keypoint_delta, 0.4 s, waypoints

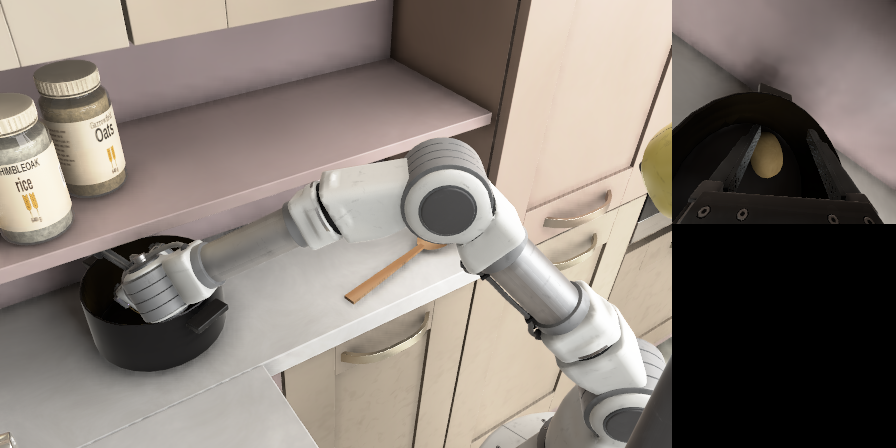R -298 605 696, -39 53 75, 59 -48 65, 67. Camera 1597, 0 60 80, 100 -1 0

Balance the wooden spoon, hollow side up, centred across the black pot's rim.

R509488497532481550508430516
